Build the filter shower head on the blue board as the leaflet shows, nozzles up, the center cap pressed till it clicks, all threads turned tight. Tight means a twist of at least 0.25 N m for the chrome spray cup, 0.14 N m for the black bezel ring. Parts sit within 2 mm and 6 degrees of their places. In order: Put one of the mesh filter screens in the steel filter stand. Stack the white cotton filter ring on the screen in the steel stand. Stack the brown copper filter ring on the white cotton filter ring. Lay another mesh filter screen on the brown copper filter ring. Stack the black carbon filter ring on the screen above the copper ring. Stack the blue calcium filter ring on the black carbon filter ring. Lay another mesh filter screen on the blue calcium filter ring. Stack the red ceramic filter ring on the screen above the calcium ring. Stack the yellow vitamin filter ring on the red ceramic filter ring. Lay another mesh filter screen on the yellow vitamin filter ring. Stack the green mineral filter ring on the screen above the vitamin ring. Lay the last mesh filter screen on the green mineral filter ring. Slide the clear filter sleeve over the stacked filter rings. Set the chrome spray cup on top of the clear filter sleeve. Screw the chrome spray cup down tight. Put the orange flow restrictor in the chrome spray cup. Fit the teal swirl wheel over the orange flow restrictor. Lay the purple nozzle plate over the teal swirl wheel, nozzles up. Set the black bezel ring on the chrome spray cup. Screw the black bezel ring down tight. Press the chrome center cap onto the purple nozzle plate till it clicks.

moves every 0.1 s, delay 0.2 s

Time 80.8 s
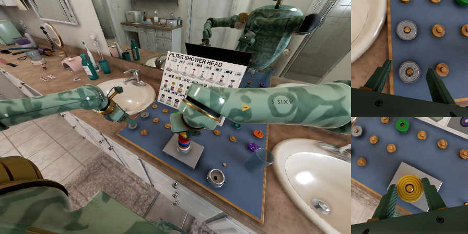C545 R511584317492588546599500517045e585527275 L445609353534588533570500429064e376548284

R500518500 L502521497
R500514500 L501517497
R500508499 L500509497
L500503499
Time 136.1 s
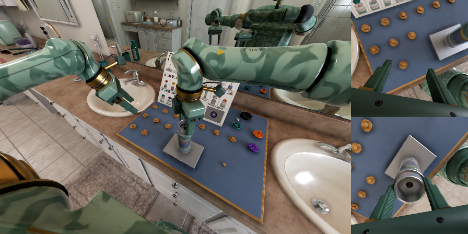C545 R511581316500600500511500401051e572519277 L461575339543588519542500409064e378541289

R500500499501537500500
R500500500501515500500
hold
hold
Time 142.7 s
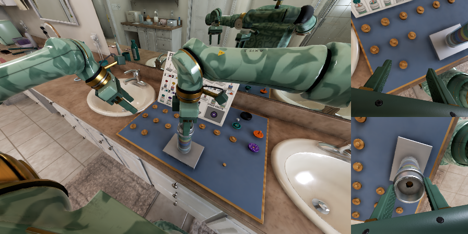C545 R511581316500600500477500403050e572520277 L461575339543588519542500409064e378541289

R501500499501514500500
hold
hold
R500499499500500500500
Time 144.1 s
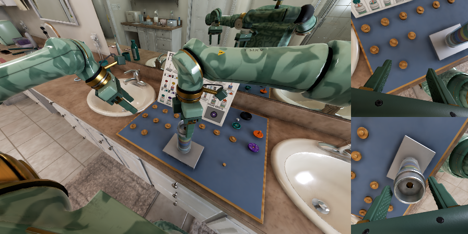C545 R511581316500600500539500408066e572518277 L461575339543588519542500409064e378541289

R500499500500441500500
R500500500500442500500
R500499499500442500500
R500499499501442500500
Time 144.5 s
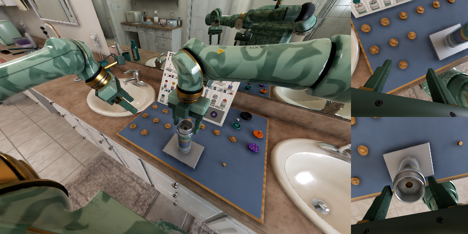C545 R511581316500600500595500468066e571516276 L461575339543588519542500409064e378541289

R500499500501443500500
R500500500500443500500
R500500499500443500500
R500500499500442500500
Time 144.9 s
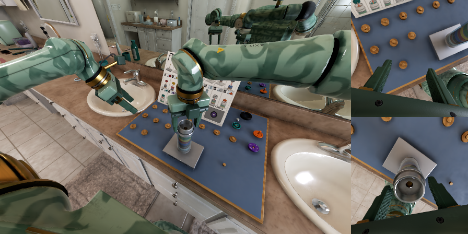C545 R511581316500600500582500557066e571514276 L461574339543588519542500409064e378541289

R500499500500441500500
R500499500500442500500
R500499500501442500500
R500500499501442500500
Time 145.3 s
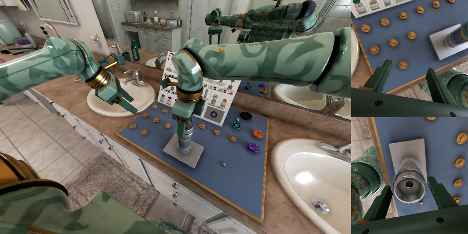C545 R511581316500600500522500597066e570514276 L461574339543588519542500409064e378541289

R501500499500443499500
R501499500500443499500
R500499500500442500500
R499500499500442500500
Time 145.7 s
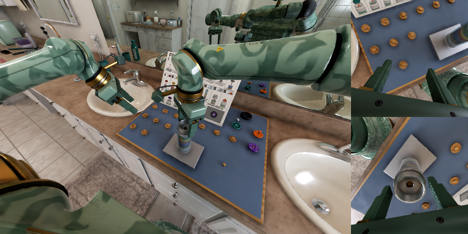C545 R511581316500600500443500582066e570513275 L461574339543588519542500409064e378541289

R500500499500442500500
R500499499500441500500
R500499500500446500500
R500500500500466500500
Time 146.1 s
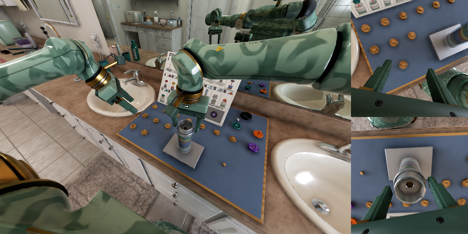C545 R511581316500600500401500512066e570512275 L461574339543588519542500409064e378541289

R500500500500487500500
hold
R500499499
hold
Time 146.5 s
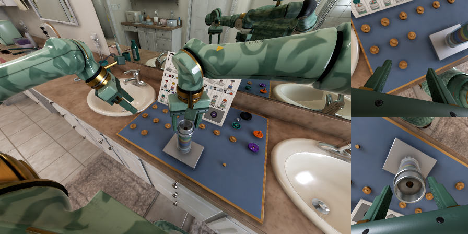C545 R511581316500600500402500481066e570512275 L461574339543588519542500409064e378541289

hold
hold
hold
R500499499
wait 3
R500499500500523500473
R500499500500546500500
R500500500500556500500
R501500500500558500500
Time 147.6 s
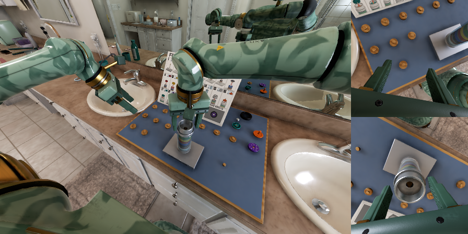C545 R511581316500600500400500503051e570512275 L461574339543588519542500409064e378541289

R501500500500559500500
R501500500500559500500
R501500500500558500500
R501500499500557500500e501505502
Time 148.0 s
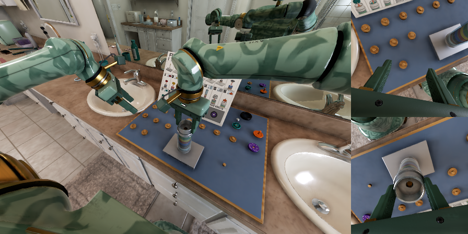C545 R511581316500600500444500583051e570512275 L461575339543588519542500409064e378541289

R501500499500558500500
R501500499500558501500
R501500499500557501500
R501500499500558500500
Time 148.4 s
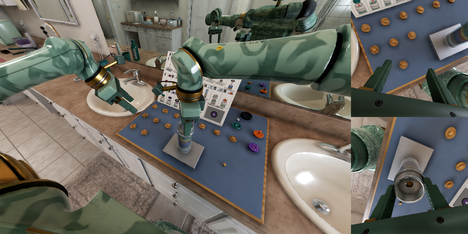C545 R511580316500600500513500599051e570513275 L461574339543588519542500409064e378541289

R501500499500558500500
R501500499500559501500
R501500499500558501500
R501500499500558501500
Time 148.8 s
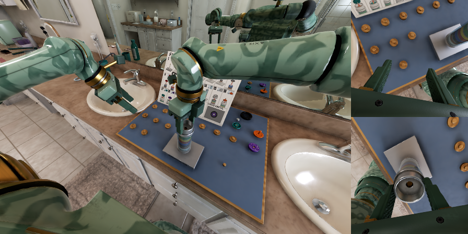C545 R511580316500600500582500557051e571514276 L461574339543588519542500409064e378541289

R501500499500558501500
R501500499500558501500
R501500499500558501500
R501500499500558501500
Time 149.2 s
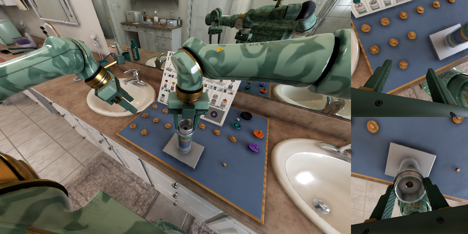C545 R511580316501600500594499467051e571515276 L461574339543588519542500409064e378541289

R501500499500558501500e504507501
R501500499500558501500
R501500499501557501500
R501500499501558501500
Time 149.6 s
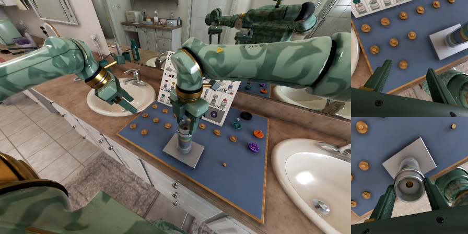C545 R511581316501600500548499412051e571517277 L461574339543588519542500409064e378541289

R501500499501558501500
R501500499501554501500
R501500499501535500500
R501500499501514500500
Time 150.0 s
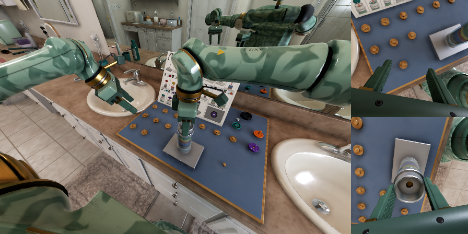C545 R511581316500600499468500405051e572519277 L461574339543588519542500409064e378541289

hold
hold
R500499499500500500500
hold
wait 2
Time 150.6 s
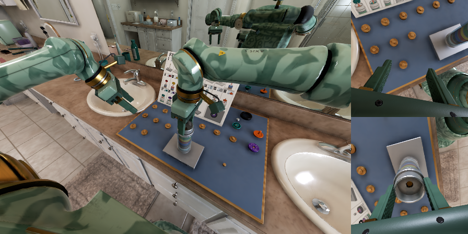C545 R511581316500600500448500415051e572519277 L461574339543588519542500409064e378541289

R501500499501476500515
R501500499501453500500
R501500499501442499500
R500499500500442499500
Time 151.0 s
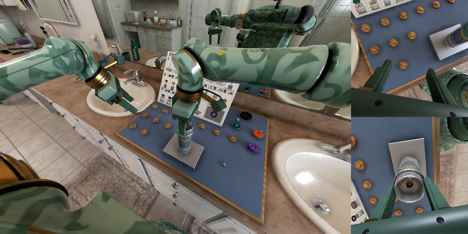C545 R511581316500600500477500403066e573519277 L461574339543588519542500409064e378541289

R499499500500442499500
R500499500500442500500
R500500499500442500500
R500500500500442500500
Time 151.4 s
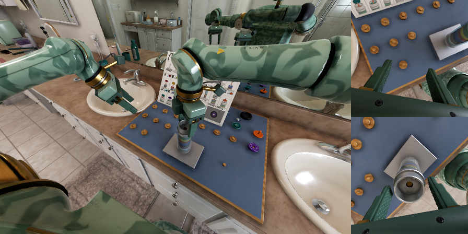C545 R511581316500600500557500418066e571516276 L461574339543588519542500409064e378541289

R500500500500442500500
R500499500501442500500
R500499499501442500500
R500499499500442500500
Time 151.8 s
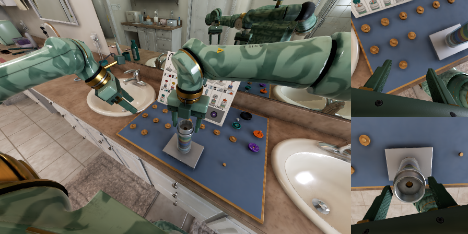C545 R511581316500600500599500488066e571515276 L461574339543588519542500409064e378541289

R500500499500442500500
R500500500500443500500
R500499500500442500500
R500499500500442500500
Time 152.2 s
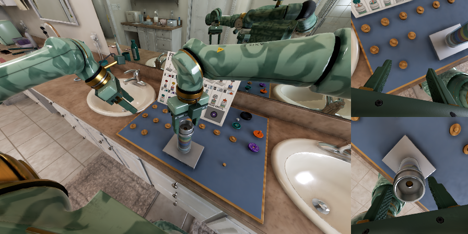C545 R511581316500600500568500573066e571514276 L461574339543588519542500409064e378541289

R500499499501442500500
R500500499501442500500
R501500500500442499500
R500500500500443499500
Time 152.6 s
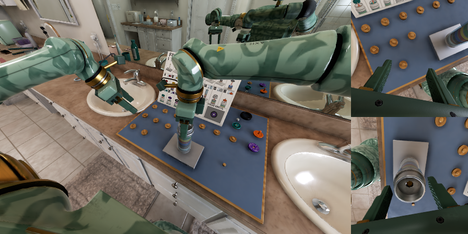C545 R511581316500600500501500600066e571513275 L461574339543588519542500409064e378541289

R500499500500442500500
R500499499500441500500
R500499499500441500500
R500500499500442500500
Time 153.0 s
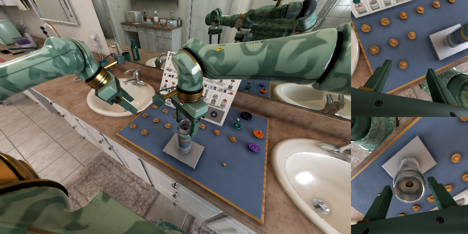C545 R511581316500600500427500568066e570512275 L461574339543588519542500409064e378541289

R500500500500443499500
R500499500500447499500
R500499499500466500500
R500500499500486500500
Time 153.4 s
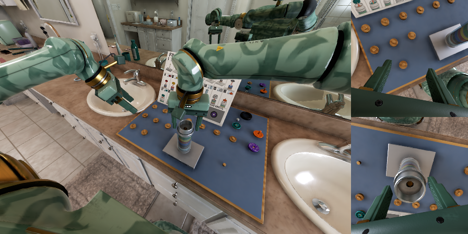C545 R511581316500600500400500494066e570512275 L461574339543588519542500409064e378541289

hold
hold
R500499500500524500473
R500499499500547500500
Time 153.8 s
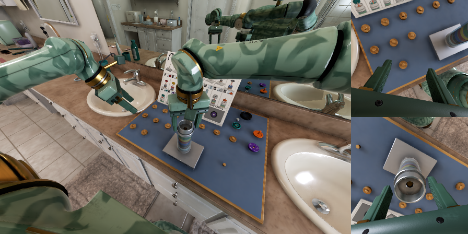C545 R511581316500600500402500481066e570512275 L461574339543588519542500409064e378541289

R500499499500557500500
R501499499500558501500
R501499499500558501500
R501499499500558500500
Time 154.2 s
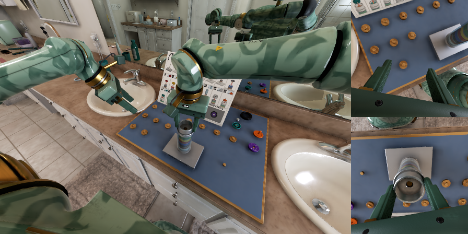C545 R511581316500600500421500561051e570512275 L461574339543588519542500409064e378541289

R501499499500558500500
R501499499500559501500
R501499499500558501500e503505502
R501499499500558500500
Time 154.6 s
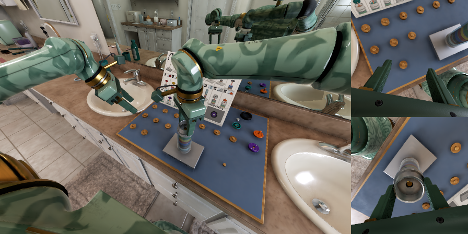C545 R511581316500600500482500598051e570512275 L461574339543588519542500409064e378541289

R501499499500558500500
R501499499500558500500
R501499499500558500500
R501499499500558500500
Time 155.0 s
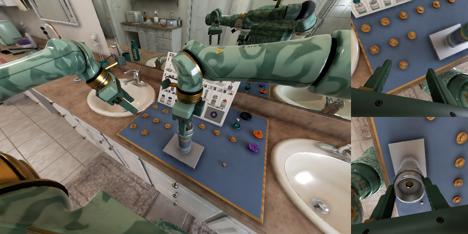C545 R511582316500600500561500579051e571514276 L461575339543588519542500409064e378541289

R501499499500557500500
R501499499500558500500
R501500499500558501500
R501500499500559501500
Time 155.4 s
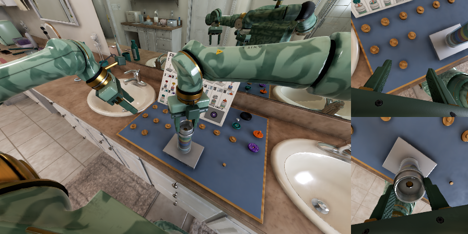C545 R511582316500600500600500509051e571515276 L461575339543588519542500409064e378541289

R501500499500558501500
R501500499500558501500
R501500499500558501500
R501500499500558501500
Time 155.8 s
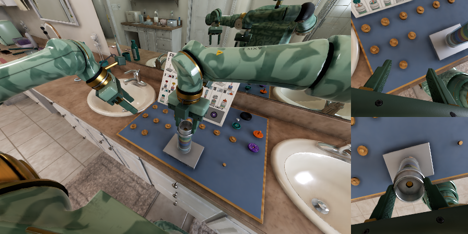C545 R511582316500600500565499424051e571516277 L461575339543588519542500409064e378541289

R501500499500558501500
R501500499501559500500
R501500499500558500500
R501500499500554500500
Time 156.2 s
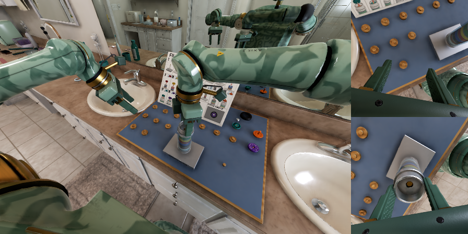C545 R511582316500600500497500400051e572518277 L461575339543588519542500409064e378541289

R501500499500535500500
R501500499500513500500
hold
hold
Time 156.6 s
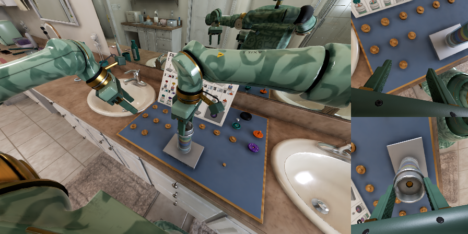C545 R511582316500600500448500415051e572519277 L461575339543588519542500409064e378541289

R501499499501477500515
R501499499501453500500
R501499499500442500500
R500500500500442500500
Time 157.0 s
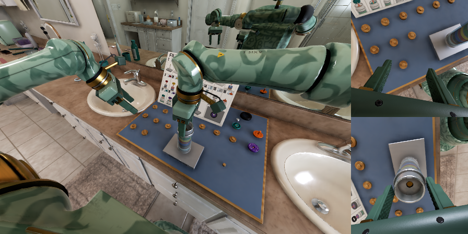C545 R511582316500600500477500403066e572518277 L461575339543588519542500409064e378541289

R499500500500443500500
R499500500501442499500
R500499499501442500500
R500499499500443500500
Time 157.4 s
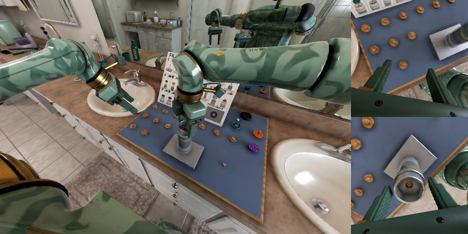C545 R511582316500600500557500418066e571516277 L461575339543588519542500409064e378541289

R501499500500443500500
R500500500500443499500
R500500499500442500500
R500499499501442500500
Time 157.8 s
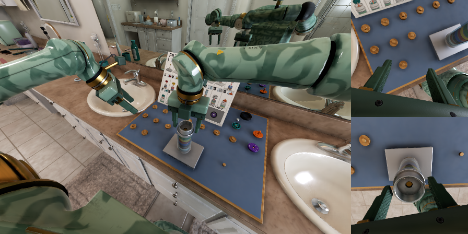C545 R511582316500600500599500487066e571515276 L461575339543588519542500409064e378541289

R500499500501442500500
R500500500500442500500
R500500499500443500500
R500499499500442500500
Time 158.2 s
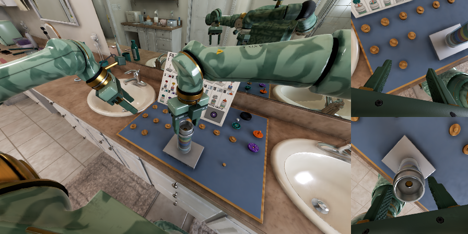C545 R511582316500600500576500565066e570514276 L461575339543588519542500409064e378541289

R500499500500442500500
R500499500500442500500
R500500500501442500500
R500500499501442500500
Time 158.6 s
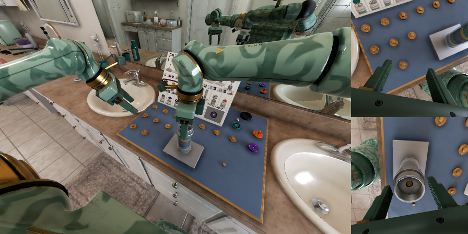C545 R511582316500600500493500600066e570513276 L461575339543588519542500409064e378541289

R500499499500442499500
R500499499500443499500
R500500500500443500500
R500500500500442500500
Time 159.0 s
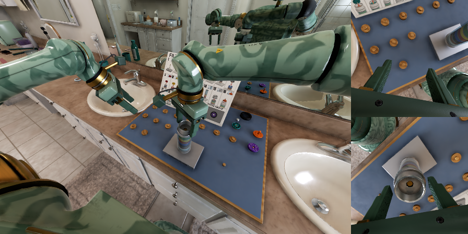C545 R511582316500600500421500561066e570512275 L461575339543588519542500409064e378541289

R500500500500442500500
R500499499500446499500
R500499499500466499500
R500500499500487500500
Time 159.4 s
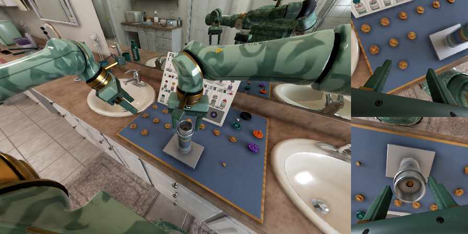C545 R511582316500600500400500494066e570512275 L461575339543588519542500409064e378541289

hold
hold
R500499500500523500476
R500499500500545500500
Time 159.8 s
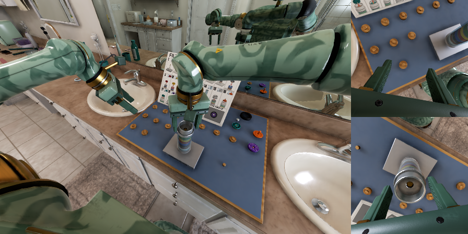C545 R511582316500600500402500482066e570512275 L461575339543588519542500409064e378541289

R500499500500555500500
R501500499500555500500e502504501
R501500499500556500500
R501500499500556500500
